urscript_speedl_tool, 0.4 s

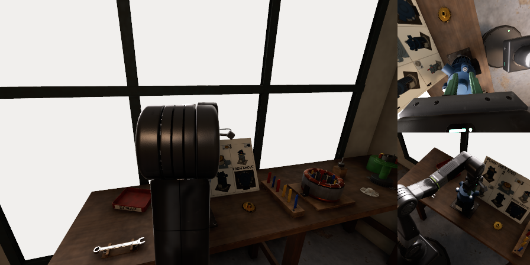R 32 334 575, 0 100 0, -1 0 -100, 26. Base. Camera 1350, 0 30 95, 100 0 0

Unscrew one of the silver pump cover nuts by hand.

speedl(in_tool([0.012, 0.009, 0.042, -0.01, -0.01, 0.58]), a=5)
rq_move(195)
set_base([0.000, 0.000, 0.000])
